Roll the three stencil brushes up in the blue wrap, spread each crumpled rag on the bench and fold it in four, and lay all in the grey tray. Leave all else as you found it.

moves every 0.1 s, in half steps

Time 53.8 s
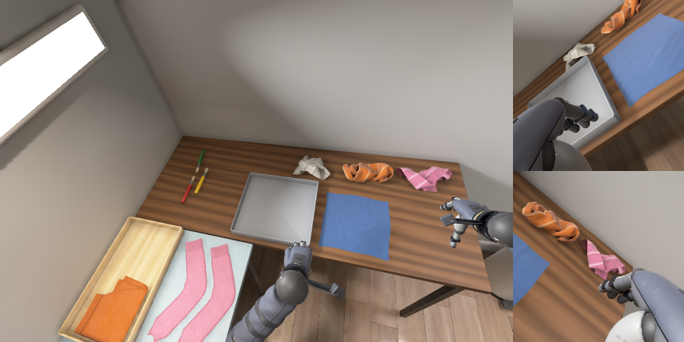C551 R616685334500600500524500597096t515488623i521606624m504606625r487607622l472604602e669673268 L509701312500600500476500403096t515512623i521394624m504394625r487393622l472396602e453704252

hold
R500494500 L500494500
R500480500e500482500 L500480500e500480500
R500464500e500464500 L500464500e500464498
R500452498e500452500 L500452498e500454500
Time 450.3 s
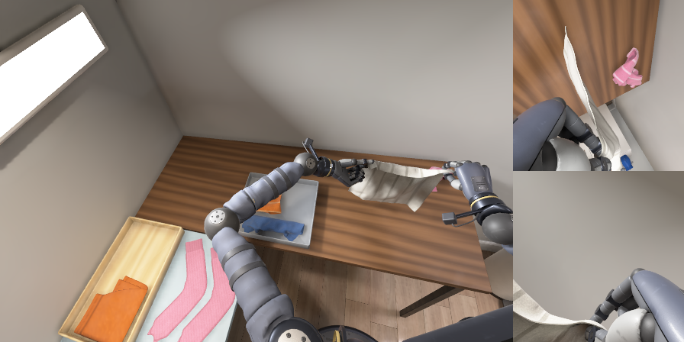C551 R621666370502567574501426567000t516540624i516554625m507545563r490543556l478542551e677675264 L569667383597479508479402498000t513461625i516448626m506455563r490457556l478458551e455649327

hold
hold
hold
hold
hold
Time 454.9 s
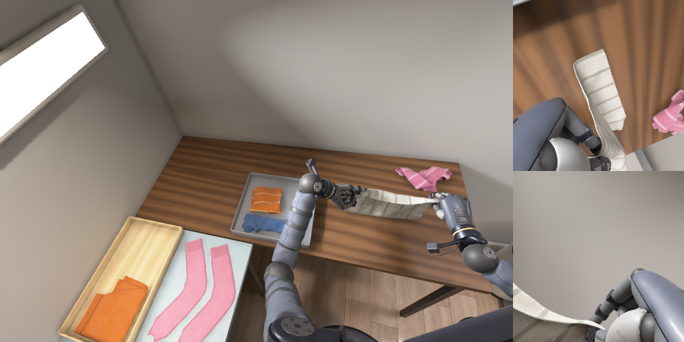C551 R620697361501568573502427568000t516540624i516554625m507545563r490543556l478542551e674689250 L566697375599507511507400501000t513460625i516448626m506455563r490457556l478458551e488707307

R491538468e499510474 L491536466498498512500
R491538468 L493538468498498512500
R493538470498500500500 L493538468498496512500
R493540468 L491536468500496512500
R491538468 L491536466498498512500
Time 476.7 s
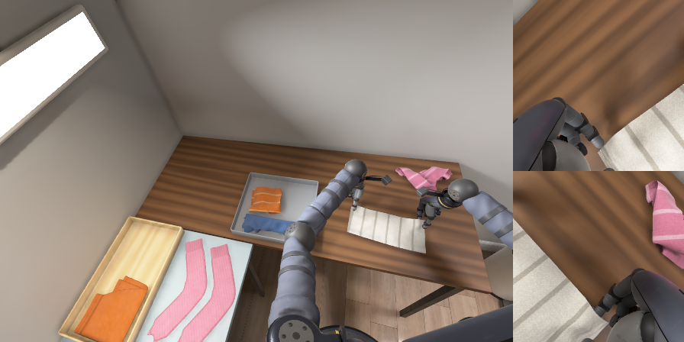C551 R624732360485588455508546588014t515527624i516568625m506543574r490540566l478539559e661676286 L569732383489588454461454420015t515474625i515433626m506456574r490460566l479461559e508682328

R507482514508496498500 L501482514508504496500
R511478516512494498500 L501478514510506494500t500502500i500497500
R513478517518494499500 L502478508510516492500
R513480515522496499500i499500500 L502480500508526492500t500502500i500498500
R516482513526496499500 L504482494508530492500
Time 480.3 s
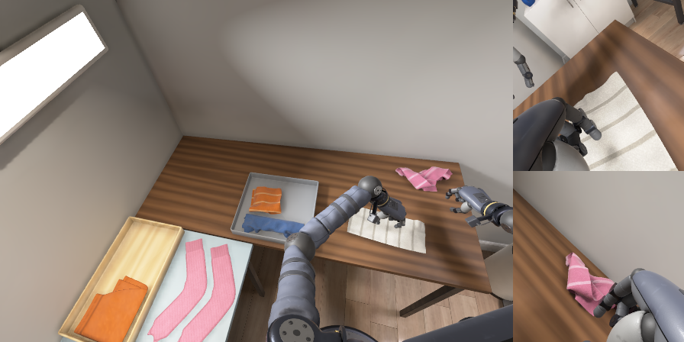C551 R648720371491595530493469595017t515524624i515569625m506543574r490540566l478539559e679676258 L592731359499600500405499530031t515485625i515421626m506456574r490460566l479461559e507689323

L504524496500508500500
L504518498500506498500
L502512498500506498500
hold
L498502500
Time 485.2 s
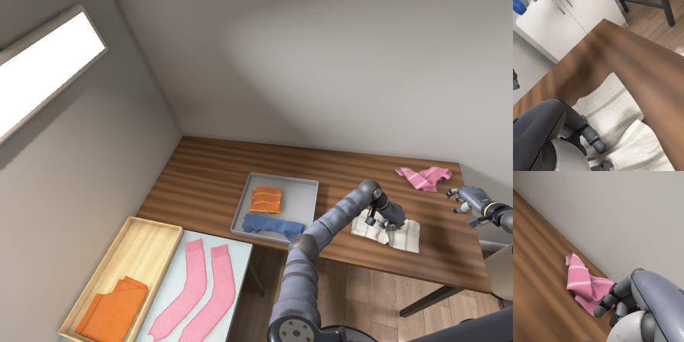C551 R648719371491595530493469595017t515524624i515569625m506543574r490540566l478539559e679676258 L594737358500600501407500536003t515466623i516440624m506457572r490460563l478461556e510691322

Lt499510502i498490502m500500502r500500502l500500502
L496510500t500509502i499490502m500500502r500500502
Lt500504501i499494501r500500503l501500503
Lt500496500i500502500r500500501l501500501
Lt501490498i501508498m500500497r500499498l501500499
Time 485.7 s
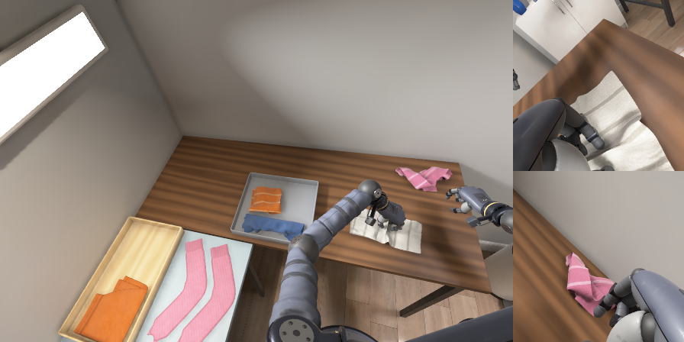C551 R648719371491595530493469595017t515524624i515569625m506543574r490540566l478539559e679676258 L593737358500600501407500536009t515470624i515436625m506457574r490460565l479461559e510691322

L498510500t502486497i502512497r500500497l500500497
Lt502486496i502513496m500500497r500500497
Lt501490496m500500497r500500497l501500498
Lt501490496i501508497m500500497r500500497l501499498
L498508500t501489496i502510497m500500497r500500497l501499498
Lm500500497r500500497l500500498
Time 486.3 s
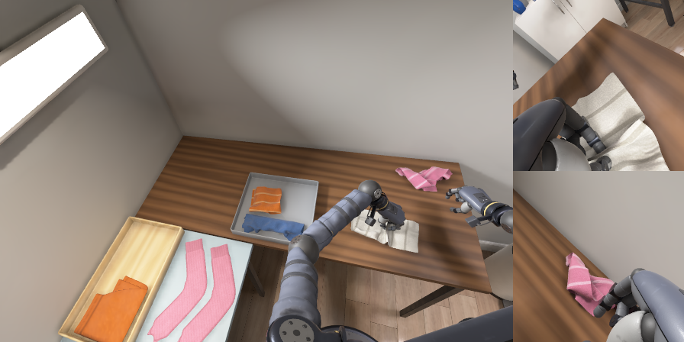C551 R648720371491595530493469595017t515524624i515569625m506543574r490540566l478539559e679676258 L593737358500600501407500536000t516460622i517445623m506457568r491460560l479460555e510691322

Lm500500497l500500498
L498510500t501488496i501510496m500500497r499499498l500500498
Ll500499498
Lt501485495i502513495m500499498
Lt502480492i503518492r500499499l500499499
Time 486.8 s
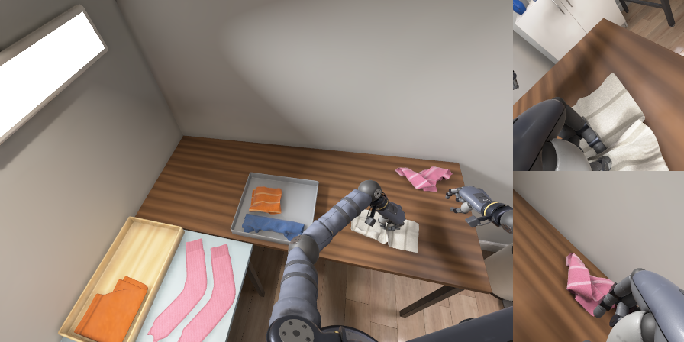C551 R648719371491595530493469595017t515524624i515569625m506543574r490540566l478539559e679676258 L593737358500600501407500536000t516460622i516445623m506456564r490459557l479459552e510691322

Lt503478490i504520490m500499499
L498510500t502476489i502522489m500499499r500499499
Lr500499499
L498508502t504476489i503523489
L498508502r500499499
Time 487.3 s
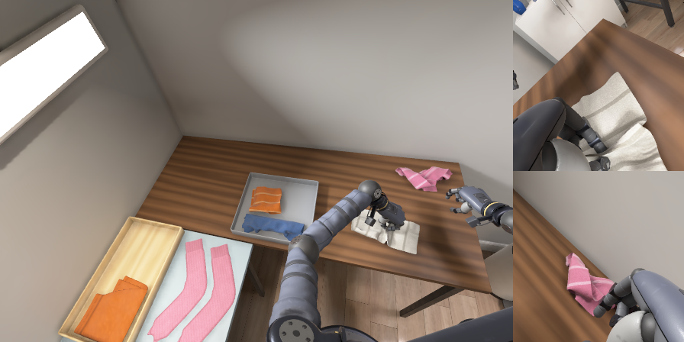C551 R648719371491595530493469595017t515524624i515569625m506543574r490540566l478539559e679676258 L593737358500600500407500536000t514460622i517445623m506455563r490458556l478459551e510691322

hold
L498510502t505475488i505524488
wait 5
L498506502
L498504502
L498496502
L498488502
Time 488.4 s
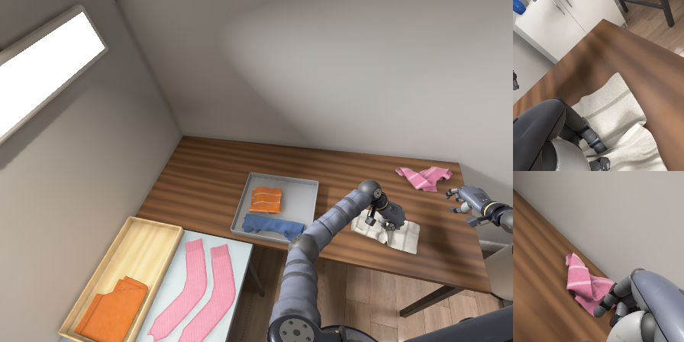C551 R648720371491595530493469595017t515524624i515569625m506543574r490540566l478539559e679676258 L593737358500600500407500536000t513460622i516445624m506455562r490457556l478459551e509691322

L500480502t505474488
L500474500
L500472500
L500470500
L500464500
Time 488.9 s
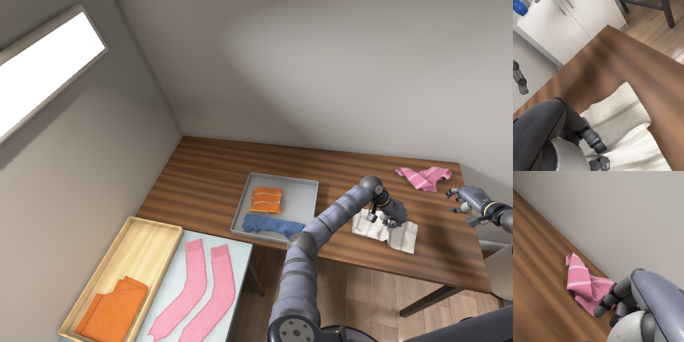C551 R648720371491595530493469595017t515524624i515569625m506543574r490540566l478539559e679676258 L593730358500600500407500535000t513459623i516445624m506455562r490457556l478459551e509689324

L500458500
L498452500
L498448500
L498444502
L498444502
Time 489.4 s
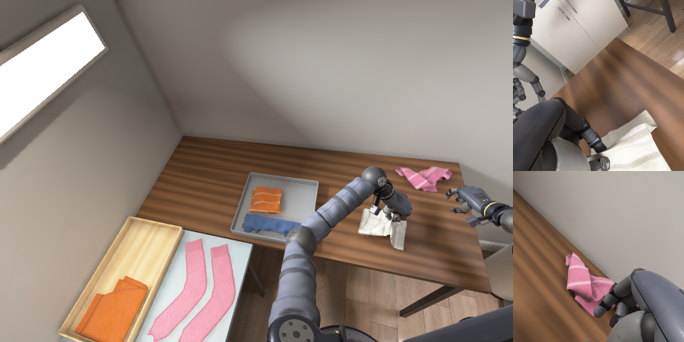C551 R648720371491595530493469595017t515524624i515569625m506543574r490540566l478539559e679676258 L593717358500600500407500536000t513459623i516445624m506455562r490457556l478459551e508685327

L498448502
L498452502
L494458504500498500500
L490462508500496500500
L480464511498494500500
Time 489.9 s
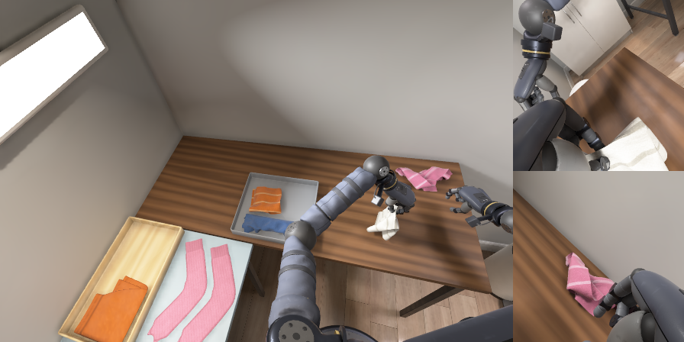C551 R648720371491595530493469595017t515524624i515569625m506543574r490540566l478539559e679676258 L592705359500600501406500534000t513459623i516445624m506455562r490457556l478459551e508680329

L469466517498494500500
L459470520500494500500
L453470524500494500500
L447472528500496500500
L445476530500496500500
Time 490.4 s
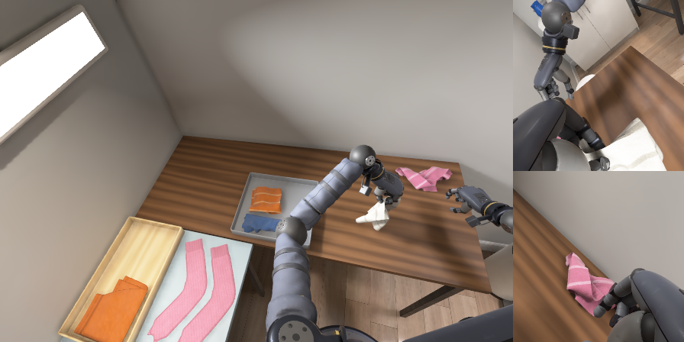C551 R648720371491595530493469595017t515524624i515569625m506543574r490540566l478539559e679676258 L581697365500600500404500529000t513459623i516445624m506455562r490457556l478459551e500677331

L453480526500496500500
L465486519500496500500
L482494509
hold
hold
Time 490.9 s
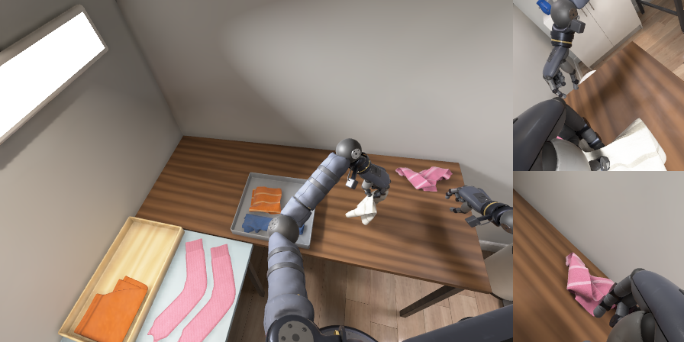C551 R648720371491595530493469595017t515524624i515569625m506543574r490540566l478539559e679676258 L573694369500600500404500527000t513459623i516445624m506455562r490457556l478459551e496675332

hold
hold
hold
hold
hold
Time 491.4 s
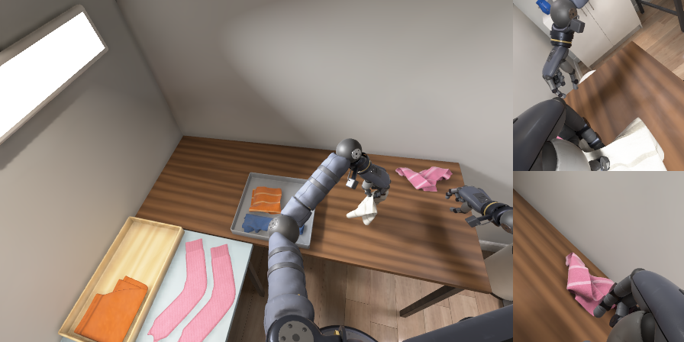C551 R648720371491595530493469595017t515524624i515569625m506543574r490540566l478539559e679676258 L573694369500600500404500527000t513459623i516445624m506455562r490457556l478459551e496675332

hold
hold
hold
hold
hold
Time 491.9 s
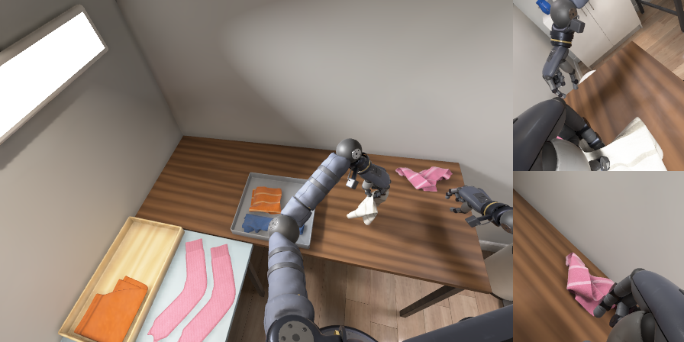C551 R648720371491595530493469595017t515524624i515569625m506543574r490540566l478539559e679676258 L573694369500600500404500527000t513459623i516445624m506455562r490457556l478459551e496675332

hold
hold
hold
hold
hold
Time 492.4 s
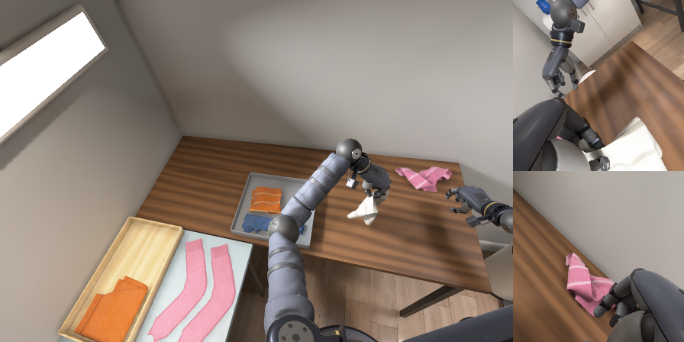C551 R648720371491595530493469595017t515524624i515569625m506543574r490540566l478539559e679676258 L573694369500600500404500527000t513459623i516445624m506455562r490457556l478459551e496675332

hold
L496500500500498500500
L486498503500492500500
L476494507500486502500
L460492508500478502500
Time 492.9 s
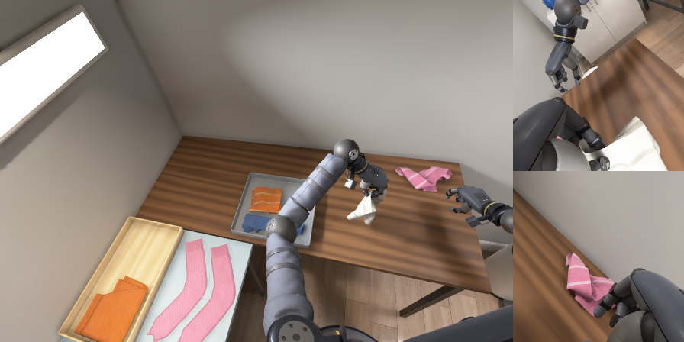C551 R648720371491595530493469595017t515524624i515569625m506543574r490540566l478539559e679676258 L570693370500600500402500521000t513459623i516445624m506455562r490457556l478459551e493676332

L450490510500470502500e446502494
L444490512500466502500
L446490512500466502500
L446494512500466502500
L448494512500466502500
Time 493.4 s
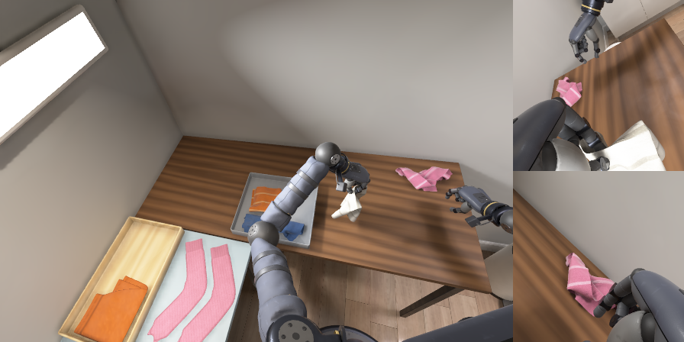C551 R648720371491595530493469595017t515524624i515569625m506543574r490540566l478539559e679676258 L556691373498600500400498492000t513459623i516445624m506455562r490457556l478459551e479677329

L448494512498466502500
L448496510498466502500
L450498510500466502500
L450498510500466504500
L450498510500466504500
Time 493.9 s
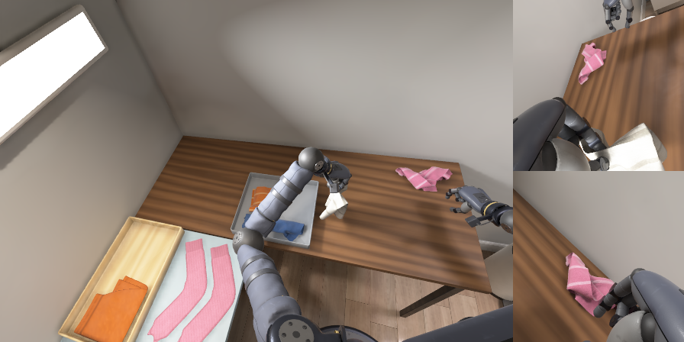C551 R648720371491595530493469595017t515524624i515569625m506543574r490540566l478539559e679676258 L542690376496600498408496461000t513459623i516445624m506455562r490457556l478459551e468678325

L452498508500466502500
L450500508498466502500
L448500510498466504500
L446502508498466504500t506474488i505525488
L444504506496466504500
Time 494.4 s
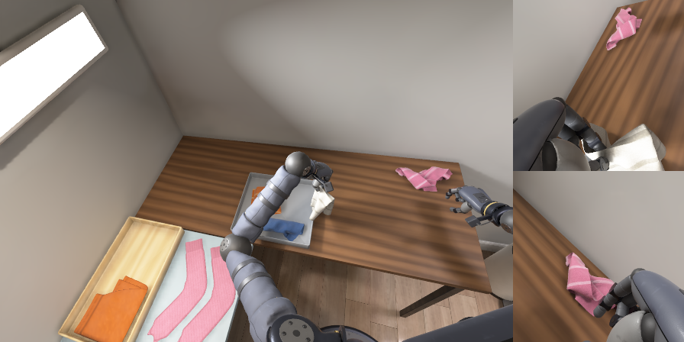C551 R648720371491595530493469595017t515524624i515569625m506543574r490540566l478539559e679676258 L529690378495600495425493434000t512459623i516445624m506455562r490457556l478459551e459677320

L444506506496466504500i505525487
L446506506498466502500t506473487i505525487
L448510506498468502500
L452510506496468504500
L458510504496466504500
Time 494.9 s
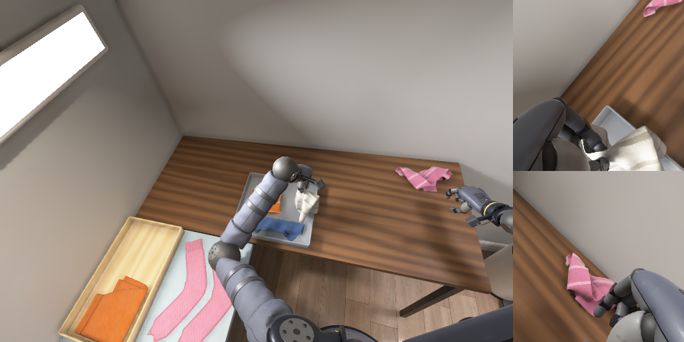C551 R648720371491595530493469595017t515524624i515569625m506543574r490540566l478539559e679676258 L514692379495599490449489415000t512460623i517446624m506455562r490457556l478459551e451677315

L466512503498466504500
L476512503496470504500
L484516503496474504500
L490526506494482502500
L494536506492492502500
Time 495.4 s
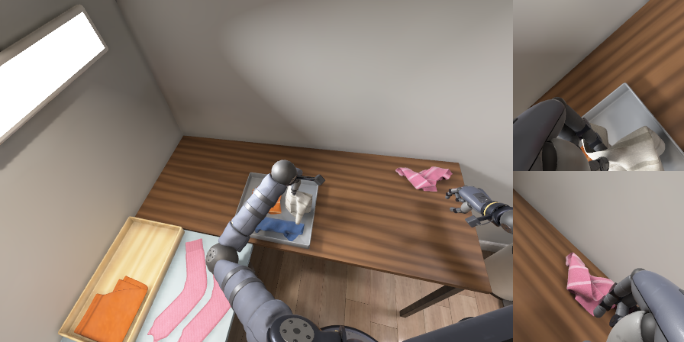C551 R648720371491595530493469595017t515524624i515569625m506543574r490540566l478539559e679676258 L508696380495599486471485405000t512460623i517446624m506455562r490457556l478459551e450678314

L498544508490496504500
L500550512490496504500
L501550514490498504500
L503548516490498504500
L505546518490500504500
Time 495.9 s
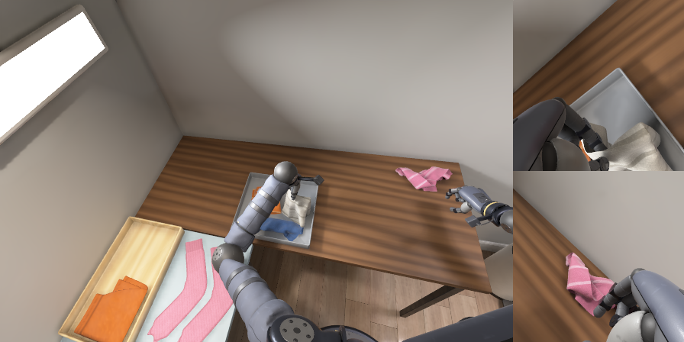C551 R648720371491595530493469595017t515524624i515569625m506543574r490540566l478539559e679676258 L508709383493597475476474406000t512460623i517446624m506455562r490457556l478459551e454681315

L505544522490500504500
L507542526488500504500
L507542530488500504500
L509542532488500504500
L509542532488500504500
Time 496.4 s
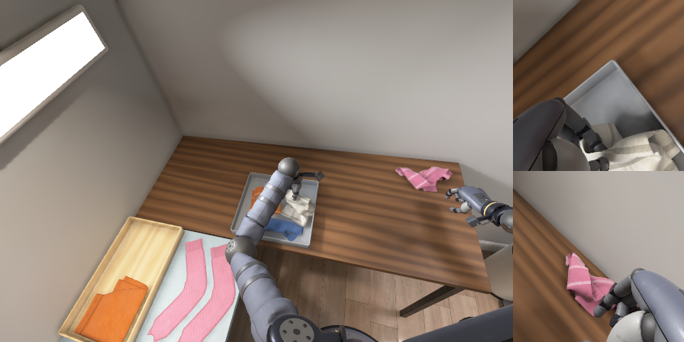C551 R648720371491595530493469595017t515524624i515569625m506543574r490540566l478539559e679676258 L509721390490593464477463410000t512460623i517446624m506455562r490457556l478459551e464682320

L509540532488500504500
L507536532488500504500
L507530526490500502500
L505522518494500502500
L502512510
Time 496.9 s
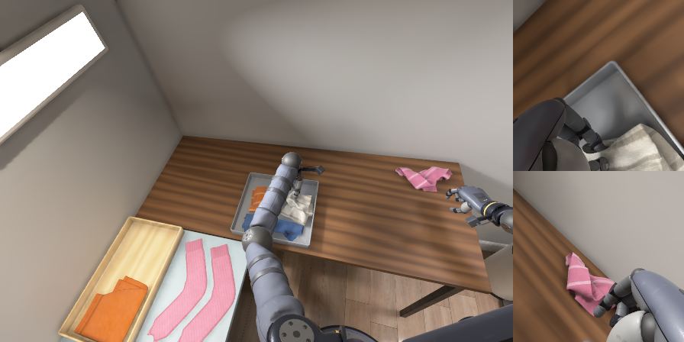C551 R648720371491595530493469595017t515524624i515569625m506543574r490540566l478539559e679676258 L511730397488588454477453415000t512460623i517446624m506455562r490457556l478459551e476680327

hold
hold
hold
L503508526514500497500
L506516548528500493500
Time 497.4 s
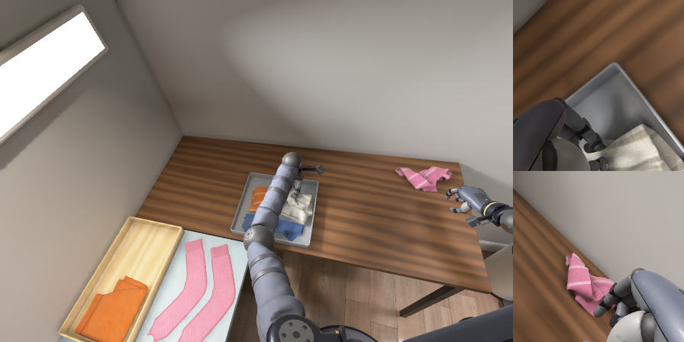C551 R648720371491595530493469595017t515524624i515569625m506543574r490540566l478539559e679676258 L512731399489590458477457413000t512460623i517446624m506455562r490457556l478459551e477680327

L505514536522500495500
L501506514
hold
hold
hold
L500498502t505481492i503518492m500500502r500501502l500500501
